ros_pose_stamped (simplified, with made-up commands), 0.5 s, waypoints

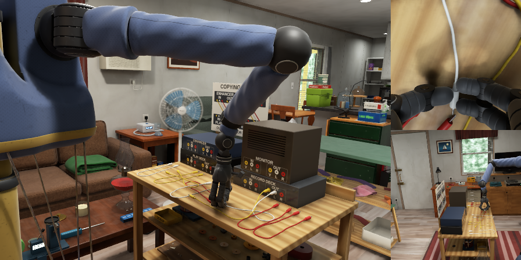R 566 -415 808, 0 1 -100, -98 -19 -1, 3, tips 0 -15 159, 15 9 160, -15 11 160. Base. Camera -414 -1041 1319, 77 61 -18, 62 -78 3
pose: {position: {x: 0.5665, y: -0.4148, z: 0.8079}, orientation: {x: -0.771, y: 0.637, z: 0.001, w: 0.005}}
gripper: {position: 0.0025}
thumb: {thumb_x: 0.0000, thumb_y: -0.0148, thumb_z: 0.1589}
index: {index_x: 0.0152, index_y: 0.0093, index_z: 0.1600}
middle: {middle_x: -0.0152, middle_y: 0.0111, middle_z: 0.1602}
base: {forward: 0.0000, left: 0.0000, turn_left: 0.000}

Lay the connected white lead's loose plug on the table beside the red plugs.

pose: {position: {x: 0.5658, y: -0.4151, z: 0.8026}, orientation: {x: -0.770, y: 0.637, z: 0.001, w: 0.001}}
gripper: {position: 0.0005}
thumb: {thumb_x: 0.0000, thumb_y: -0.0070, thumb_z: 0.1547}
index: {index_x: 0.0152, index_y: 0.0023, index_z: 0.1559}
middle: {middle_x: -0.0152, middle_y: 0.0041, middle_z: 0.1562}
